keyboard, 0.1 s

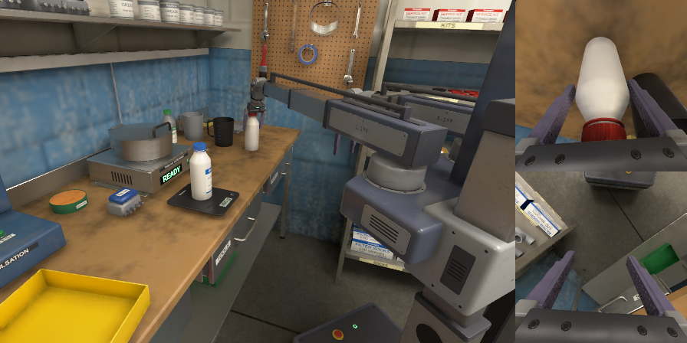R 398 447 1201, 0 100 0, -90 0 -43, 80. L -10 436 1478, -12 95 28, -91 1 -41, 80. Camera 558, 2 42 91, 100 -4 0

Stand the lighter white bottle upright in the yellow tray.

L> x15
